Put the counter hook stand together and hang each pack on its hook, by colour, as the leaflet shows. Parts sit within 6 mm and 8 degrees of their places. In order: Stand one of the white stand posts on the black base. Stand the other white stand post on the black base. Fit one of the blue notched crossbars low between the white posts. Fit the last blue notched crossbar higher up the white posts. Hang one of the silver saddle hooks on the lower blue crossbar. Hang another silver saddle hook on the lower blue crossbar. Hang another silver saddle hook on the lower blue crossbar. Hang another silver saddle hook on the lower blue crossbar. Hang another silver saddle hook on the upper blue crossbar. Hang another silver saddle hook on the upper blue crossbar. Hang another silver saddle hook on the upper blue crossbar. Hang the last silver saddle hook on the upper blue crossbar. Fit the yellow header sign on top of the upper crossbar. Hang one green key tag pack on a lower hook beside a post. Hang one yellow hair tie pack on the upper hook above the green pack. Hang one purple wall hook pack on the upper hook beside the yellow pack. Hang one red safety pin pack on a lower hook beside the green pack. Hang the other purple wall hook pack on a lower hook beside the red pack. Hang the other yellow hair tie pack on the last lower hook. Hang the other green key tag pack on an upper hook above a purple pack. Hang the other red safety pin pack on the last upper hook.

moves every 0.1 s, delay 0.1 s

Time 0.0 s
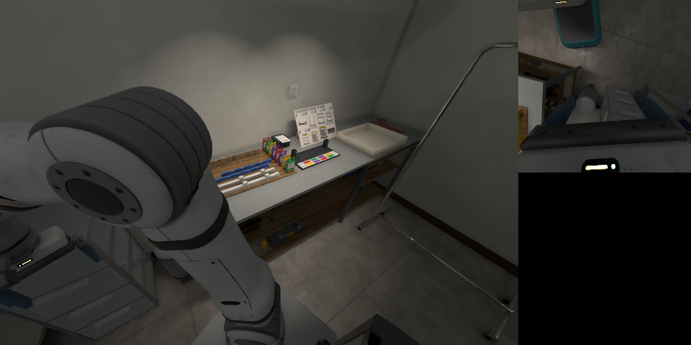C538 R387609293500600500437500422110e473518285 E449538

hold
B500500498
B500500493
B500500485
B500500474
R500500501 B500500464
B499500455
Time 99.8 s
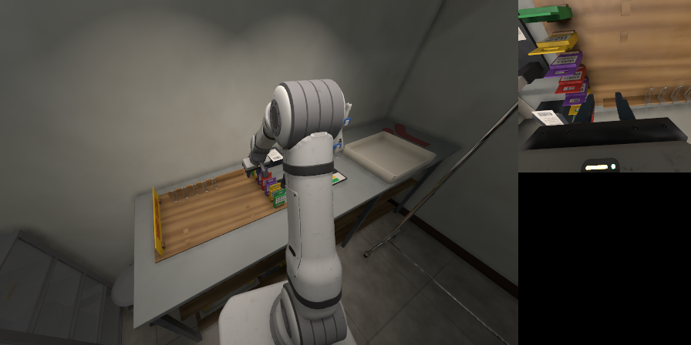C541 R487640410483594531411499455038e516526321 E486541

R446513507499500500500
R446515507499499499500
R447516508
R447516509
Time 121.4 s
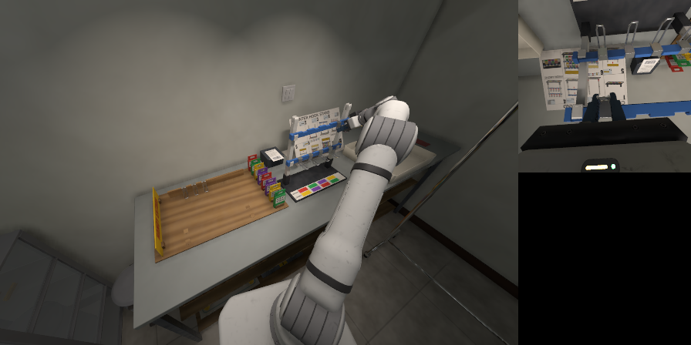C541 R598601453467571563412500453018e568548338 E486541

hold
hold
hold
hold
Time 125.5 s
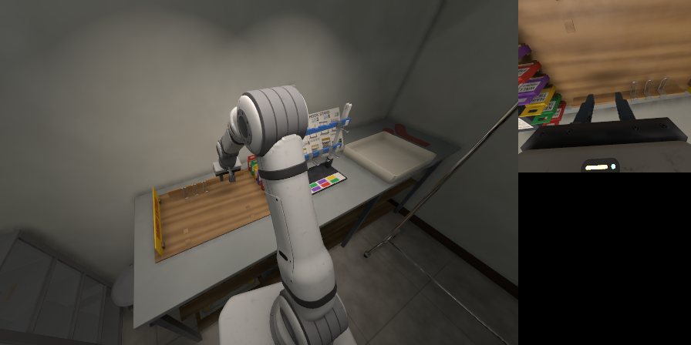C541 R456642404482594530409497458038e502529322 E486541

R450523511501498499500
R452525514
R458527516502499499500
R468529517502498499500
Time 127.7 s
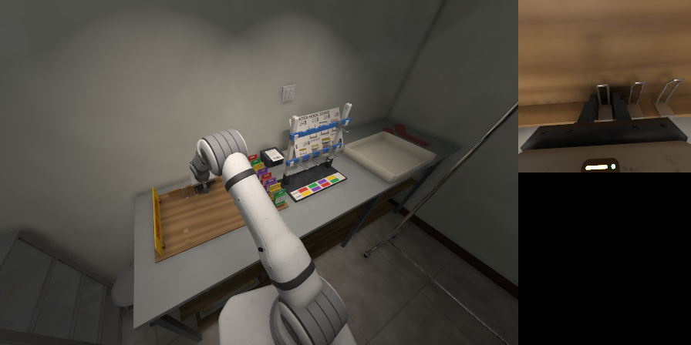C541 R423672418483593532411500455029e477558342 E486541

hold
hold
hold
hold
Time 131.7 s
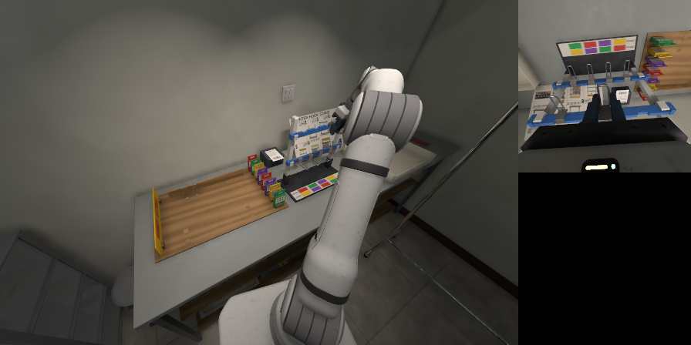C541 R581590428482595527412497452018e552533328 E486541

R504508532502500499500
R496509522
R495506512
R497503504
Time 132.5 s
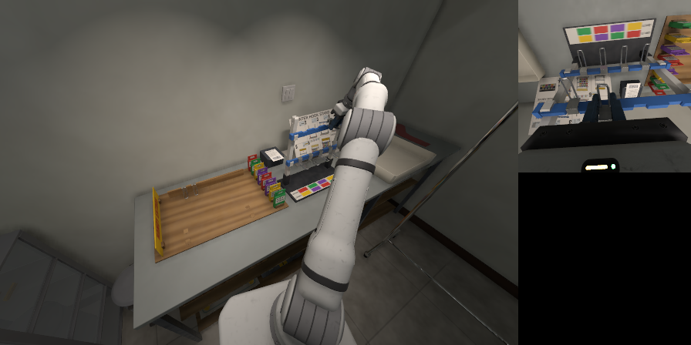C541 R583594443483594529412499452018e556544340 E486541

R499502501500501498500
R498503503500501497500
R498504503500500497500
R499506502
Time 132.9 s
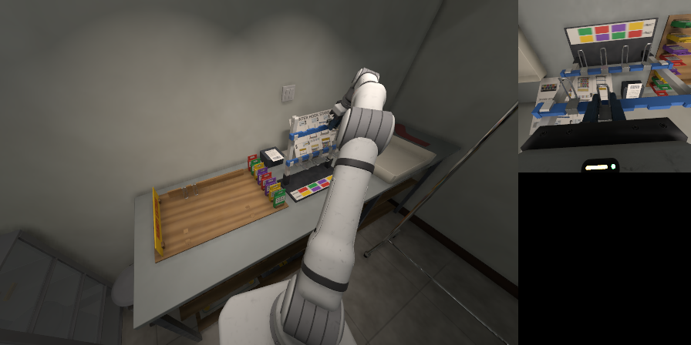C541 R583595443486594529412501453018e555544340 E486541

R500506501
R500505500
R500505499
R500505499
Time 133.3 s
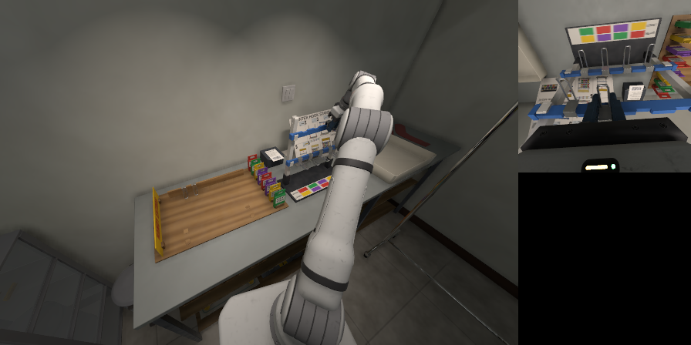C541 R583597444487595529412503453018e555544341 E486541

R500506500
R500506500
R500506500
R500505499
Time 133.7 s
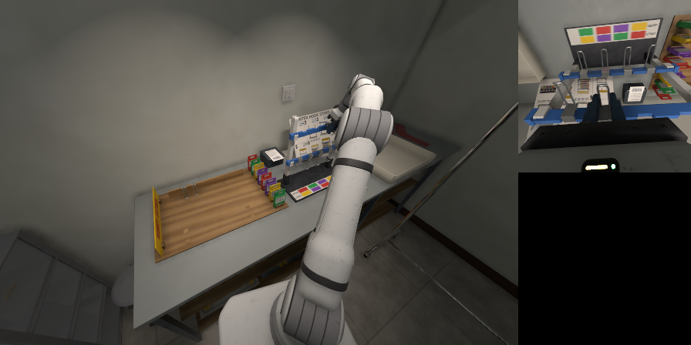C541 R583600444487595529412502453018e555544340 E486541

R500505499
hold
hold
R500501500499500500517
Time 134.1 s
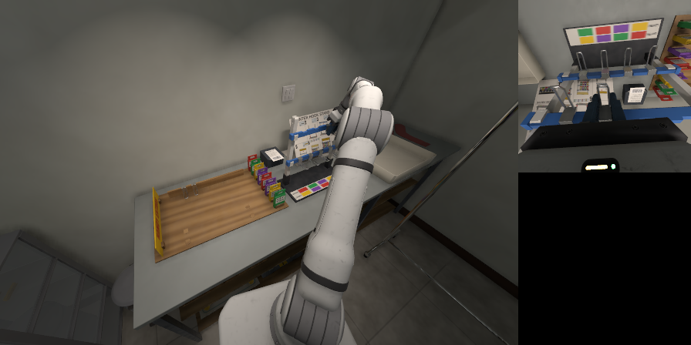C541 R583602444487595530412502453018e555544340 E486541

hold
hold
hold
hold
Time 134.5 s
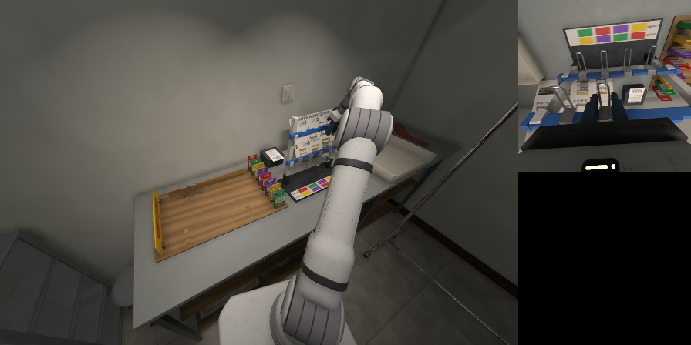C541 R583602443487595529412502453028e555544341 E486541

R500499500
R500498500
R501491497
R502483494
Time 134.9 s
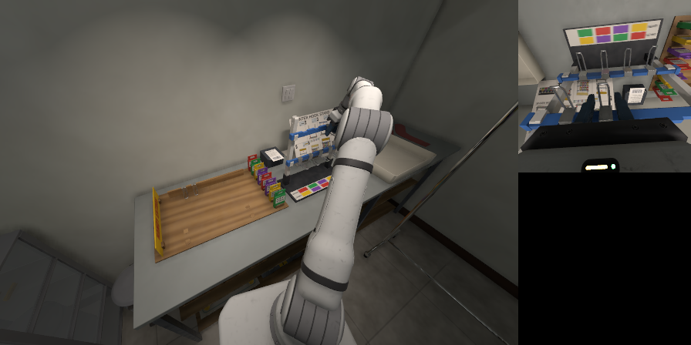C541 R583602444487595529412502453035e555544341 E486541

R499476487
R492474482500500500503
R478480473
R465489466500501501500
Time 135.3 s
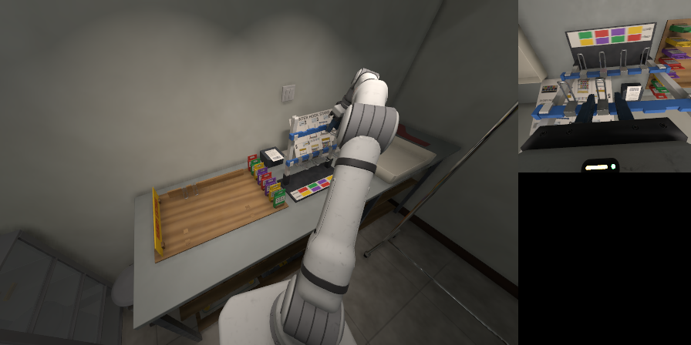C541 R582593439487595529412502453035e553540336 E486541

R457498464
R454505466
R452511470
R450514472
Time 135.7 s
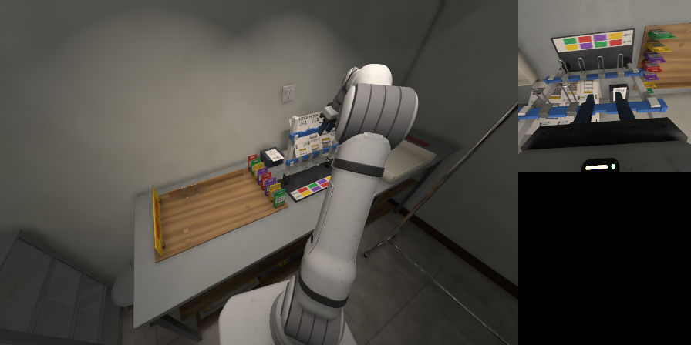C541 R566592425487595530411502454038e543526320 E486541

R450516475500500501500
R450518478
R449519482
R448521484499501501500
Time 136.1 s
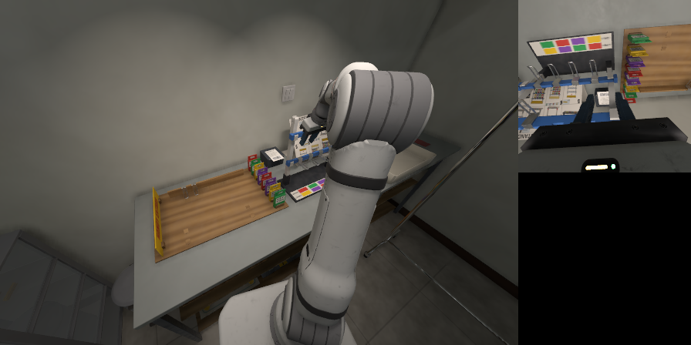C541 R545598414486594530411502454038e534520308 E486541

R447522487
R447522490
R447523493
R447524495501500501500
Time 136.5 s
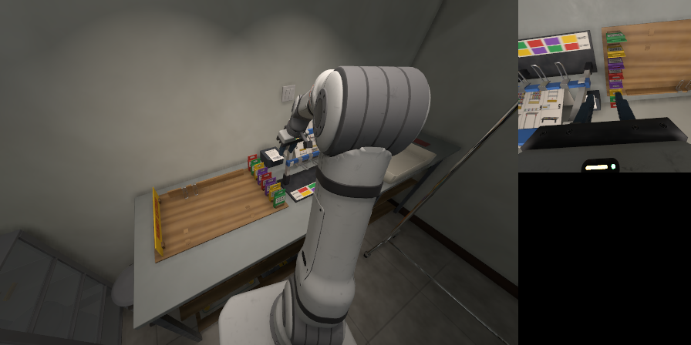C541 R526606409486595529411501455038e528518304 E486541

R447524497
R447523498
R446523500
R446523501
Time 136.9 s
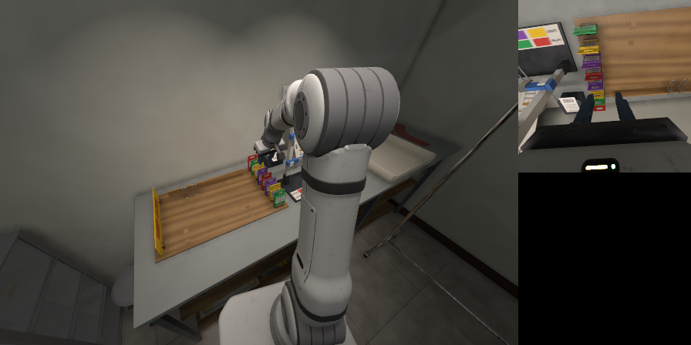C541 R501617406486594530411501455038e522519307 E486541

R446522501
R446522502
R446521503501500501500
R446522502
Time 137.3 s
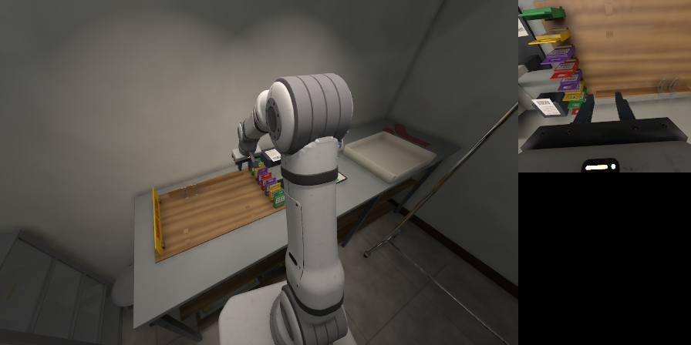C541 R478627407486594530411501455038e513523314 E486541

R445521502
R445521501
R446521501
R446521500
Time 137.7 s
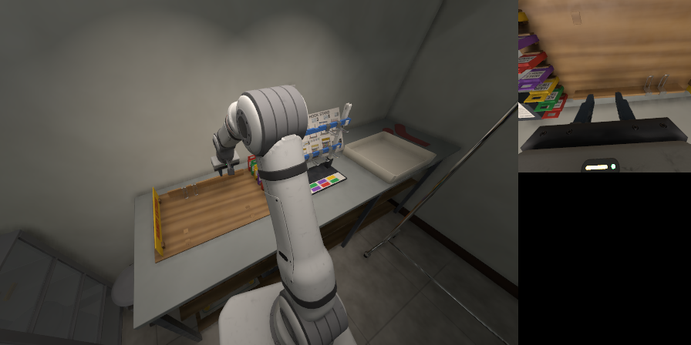C541 R455636407486594531411501455038e501529322 E486541

R446522500
R446524499
R448526499501499501500
R451528500
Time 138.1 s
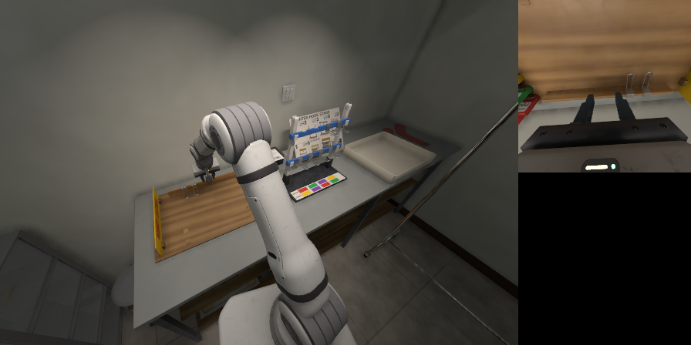C541 R433646407486594531411501455038e488538328 E486541

R459532502
R469534505500500501500
R483528506
R493518505
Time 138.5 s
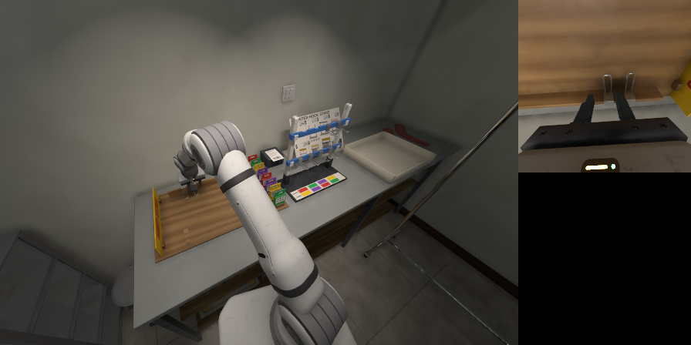C541 R415659408485594531411501455038e476550333 E486541

R499508503
hold
hold
hold
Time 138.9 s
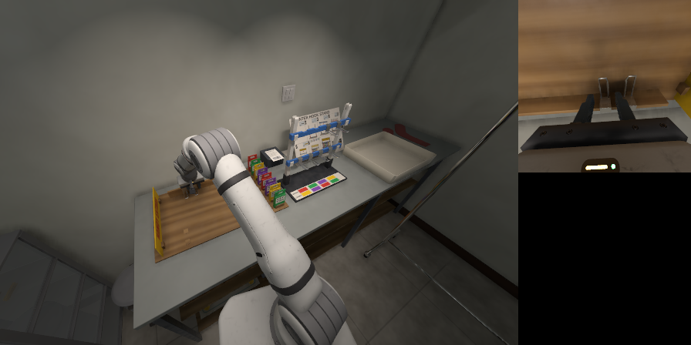C541 R413664409484594531411500455038e473554335 E486541

hold
R499504501
R499509503501500501491
R498515505
R498517505
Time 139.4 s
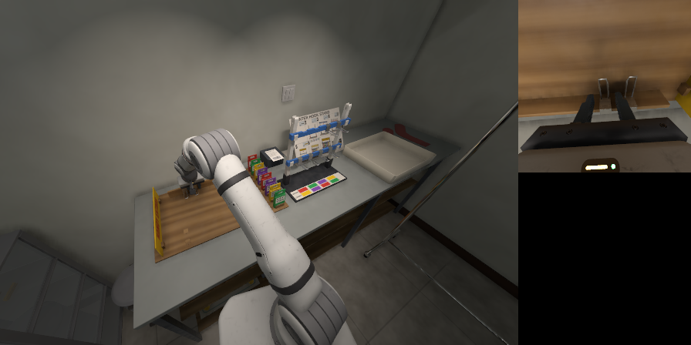C541 R413666410484593532411500455038e473555336 E486541

R497514505
R498510503
R499504502
hold
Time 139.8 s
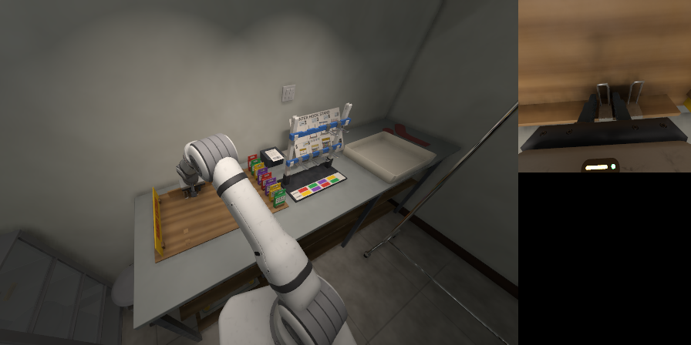C541 R412671412484593532411500455029e471560338 E486541

hold
R501500499500500500470
hold
hold
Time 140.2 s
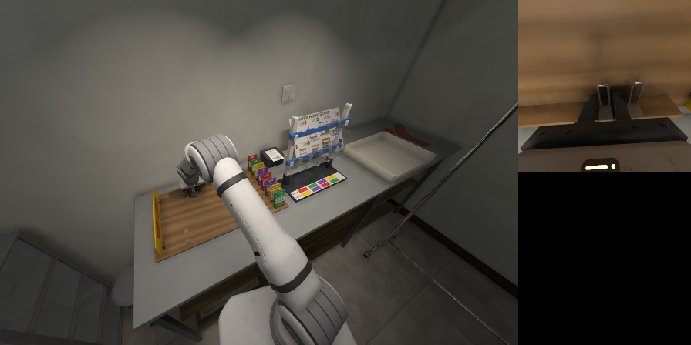C541 R412672412484593532411500455026e471560339 E486541

hold
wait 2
R500498500
R500491500
R500482500
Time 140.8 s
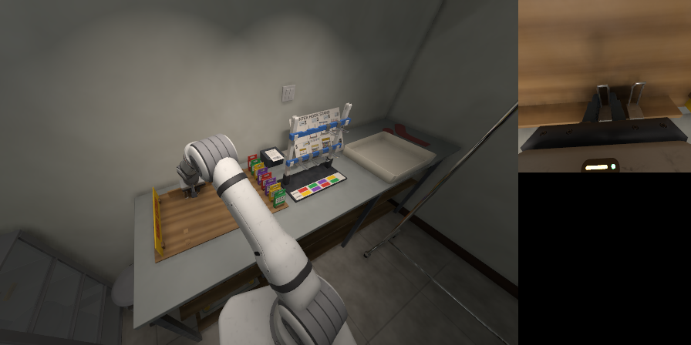C541 R412672412484593532411500455018e471560339 E486541

R502473500
R507467500
R521463500
R534462500
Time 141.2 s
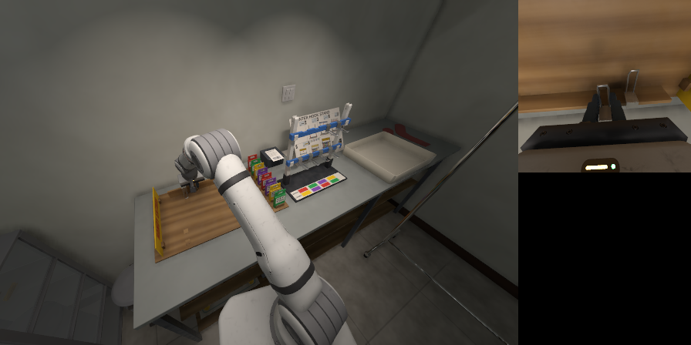C541 R413662412484593532411500455018e474554336 E486541

R544466499
R548470498
R550473497
R551474497499499500500
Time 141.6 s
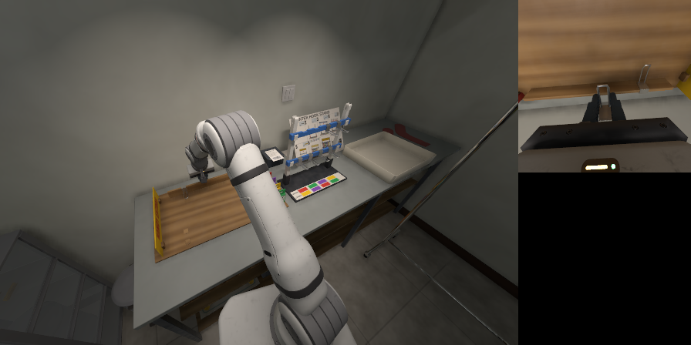C541 R430648412483593532411499455018e486541331 E486541

R552475497
R552476496499500499500
R552477495
R552478495
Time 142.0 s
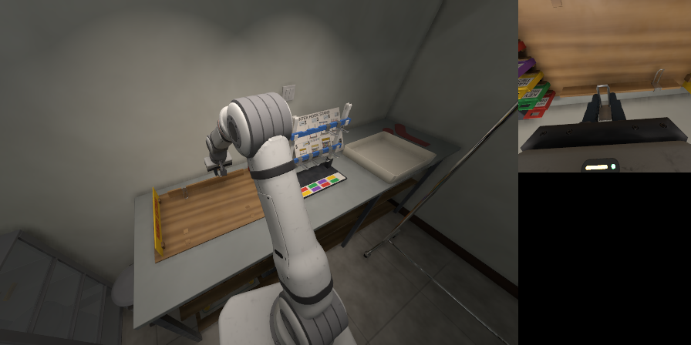C541 R451637410483593531411499454018e500531324 E486541

R553478495
R553478495499499500500
R552478494
R552478494
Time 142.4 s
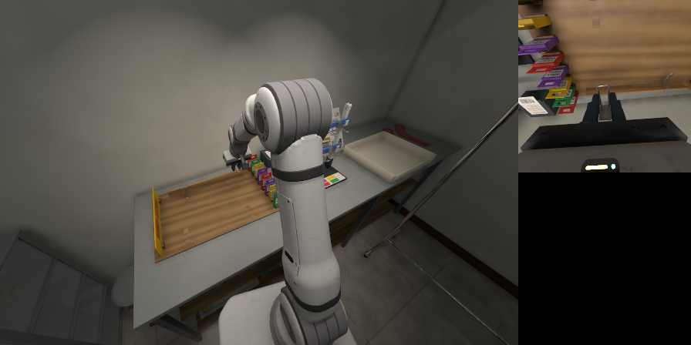C541 R473628408483594531411499453018e512524316 E486541

R552478495
R552478495499500499500
R552478495
R552477495
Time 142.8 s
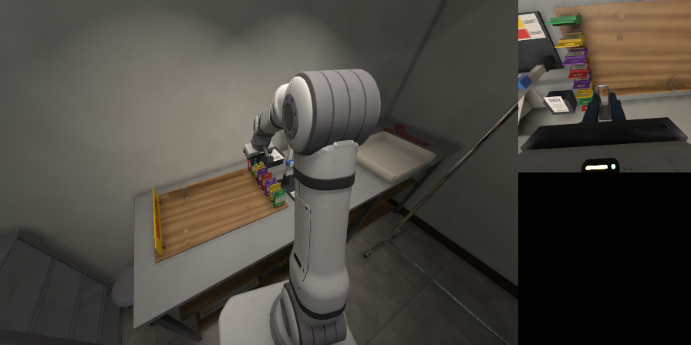C541 R495619406482594530412498453018e521520308 E486541

R553477496
R553477497
R552477499
R552478501499500499500
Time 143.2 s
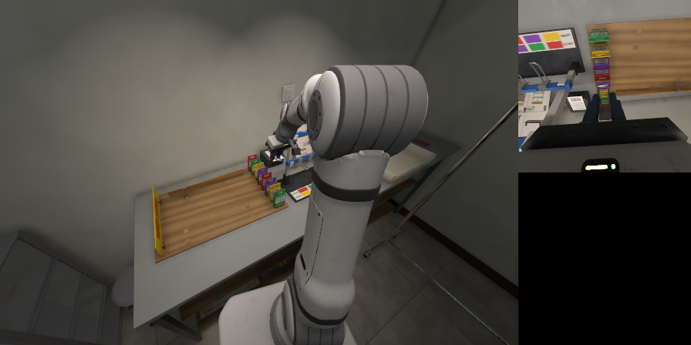C541 R517609405482594530412498453018e527518302 E486541

R552478503
R552478506
R552479510
R551480514
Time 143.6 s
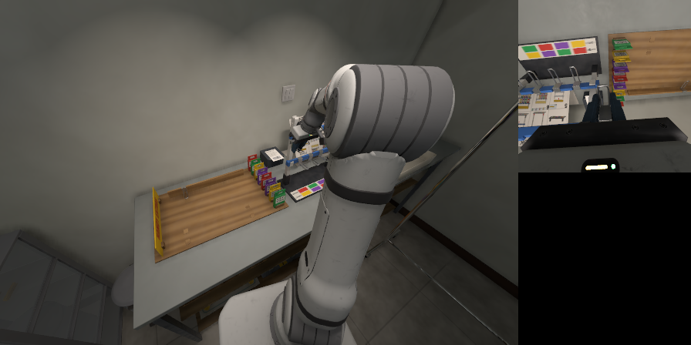C541 R539600406483594529412498453018e532518302 E486541

R549482520
R547484526501500499500
R543489533
R537494538
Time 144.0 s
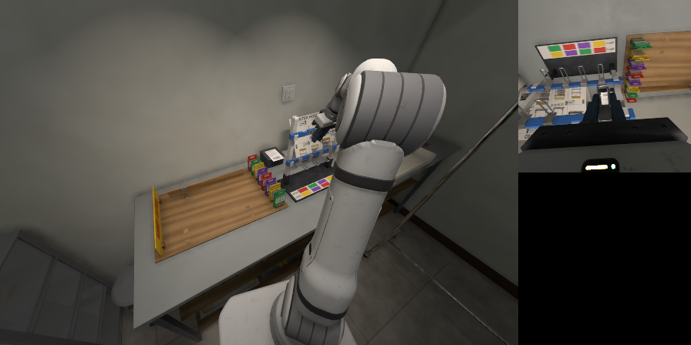C541 R559592414483594529412499453018e539521311 E486541

R523502539
R509507535
R498509525
R495507516
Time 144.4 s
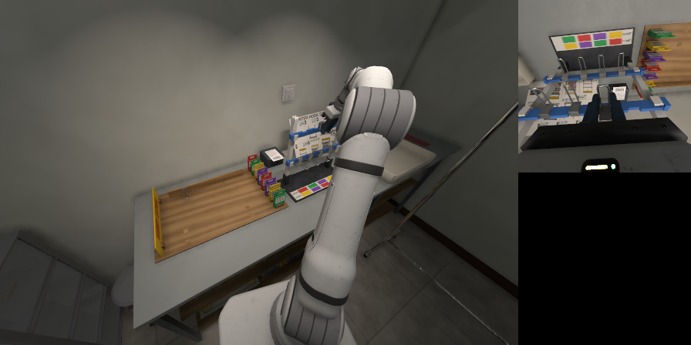C541 R570592430483594529412499453018e546530326 E486541

R496504507
hold
hold
hold
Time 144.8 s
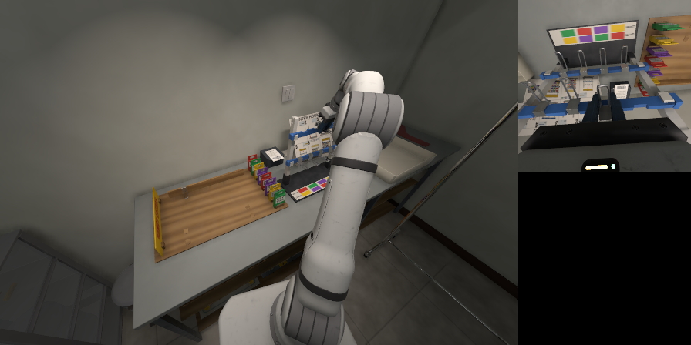C541 R568594434484594529412499453018e547532329 E486541

R500500500
R500502501
R499504502
R498505503
R498505502
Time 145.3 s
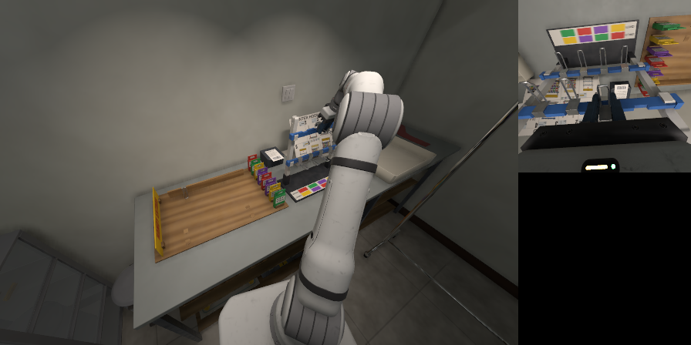C541 R568595434483594529412499453018e547533330 E486541

R499505501
R500505500
R500505500
R500506500
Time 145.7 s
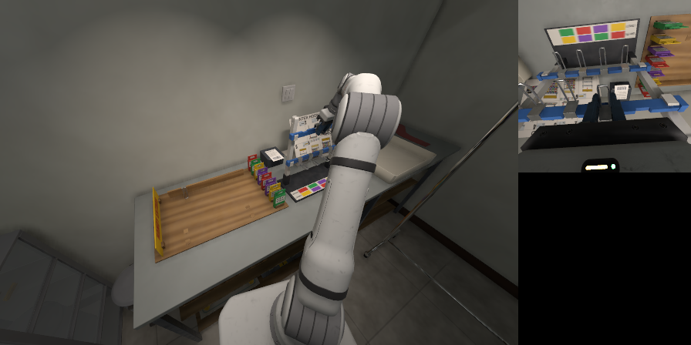C541 R568597435483594529412499453018e547533330 E486541

R500506500
R500506500
R500505500
R500505500
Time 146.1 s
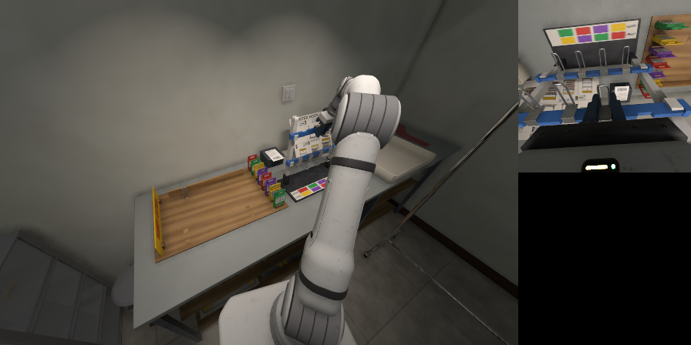C541 R568599435483594529412499453018e547533331 E486541

R500505499
R500504499
hold
R500501500
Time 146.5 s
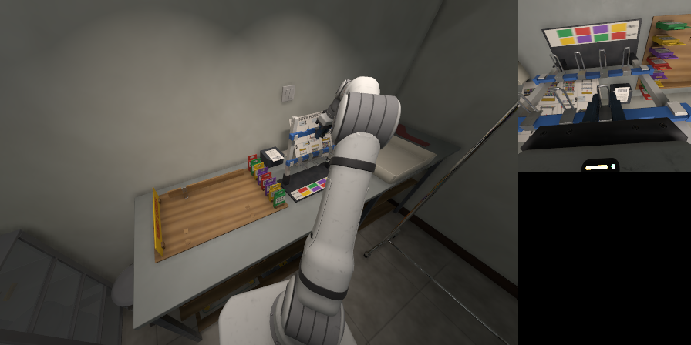C541 R567602435483594530412499453018e547533331 E486541

hold
R500501500500499500517
hold
hold
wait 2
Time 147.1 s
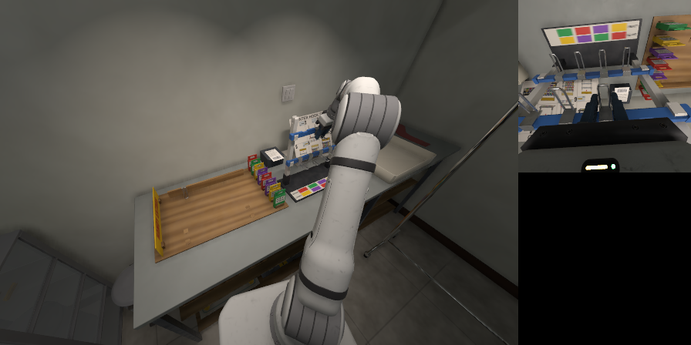C541 R567602435483594530412499452028e547534331 E486541

hold
hold
R501494498
R503486496
R501478490
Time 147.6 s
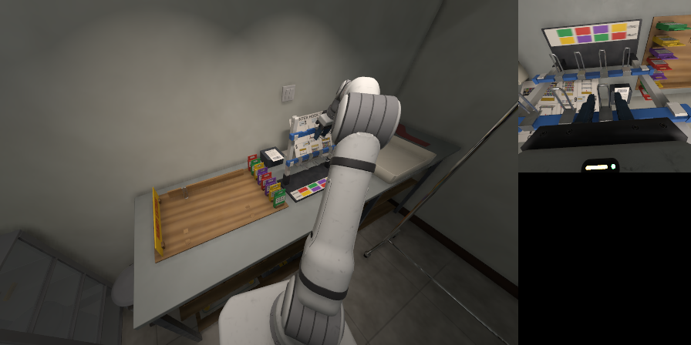C541 R568601435483594529412499452035e547533330 E486541

R497475485500501500503
R485477477
R471482470
R459491467
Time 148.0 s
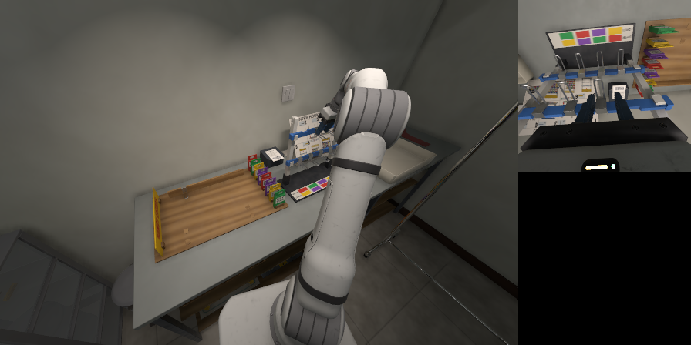C541 R566592429484594530412500453035e544529324 E486541

R454499468500501500500
R451506472
R450510476
R449515480
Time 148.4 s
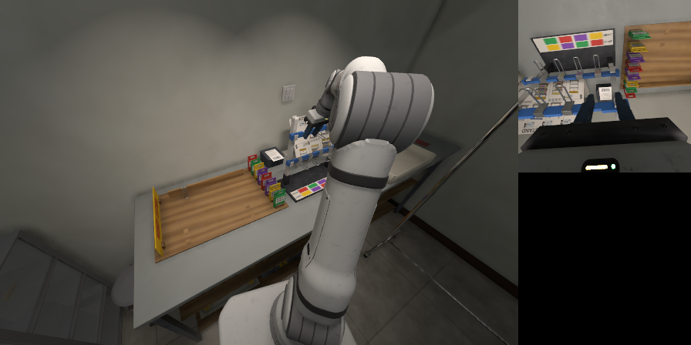C541 R547591416484594531411500454038e535520309 E486541

R449518483
R448520486
R448520488
R448522491
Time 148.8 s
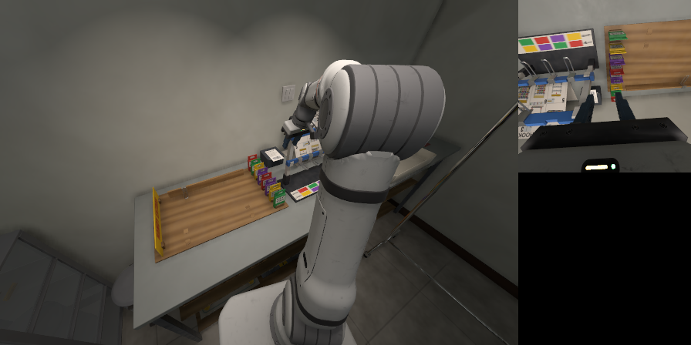C541 R526598408484594530411500454038e529518301 E486541

R449523493500501501500
R449524494
R448524495
R448524497501500500500
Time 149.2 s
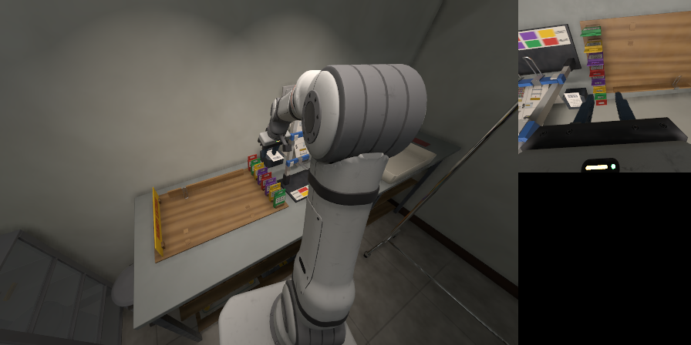C541 R507607405484594530411500455038e524518301 E486541

R448525498
R448524499
R448524499
R448524500
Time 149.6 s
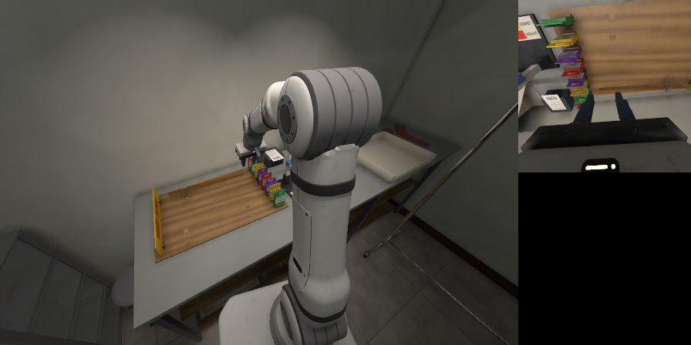C541 R486617403485594531411501455038e517520307 E486541

R448523499
R448523499
R447522499
R447522499501500501500
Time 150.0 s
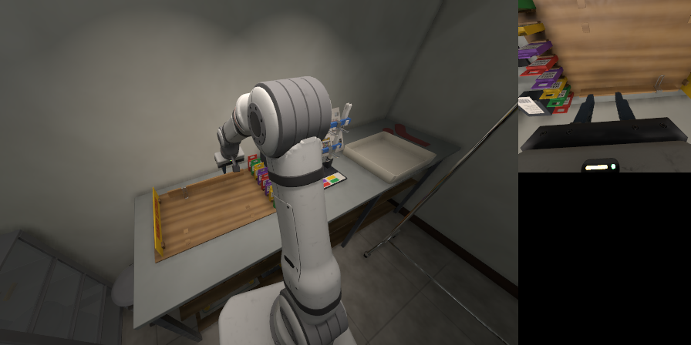C541 R464627403485594531411501455038e507524314 E486541

R447522499
R447522498
R447522498
R448522497
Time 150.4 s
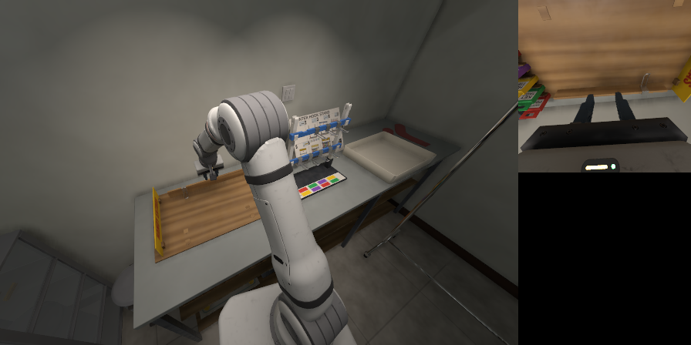C541 R439637402485594532411501455038e494531321 E486541

R448523497
R449525498
R451528499
R458531502500500501500
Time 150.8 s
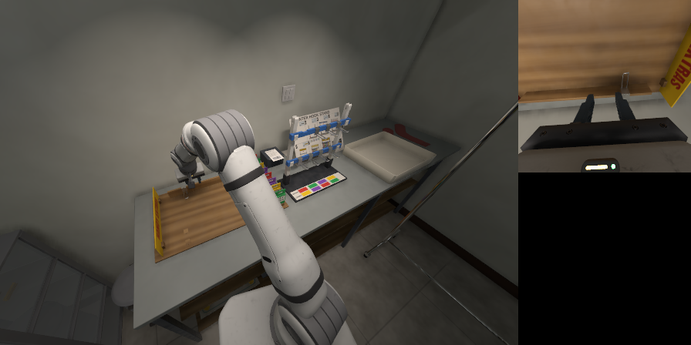C541 R417647401485594532411501455038e480542326 E486541

R467534504
R479530506
R490522506
R497511505
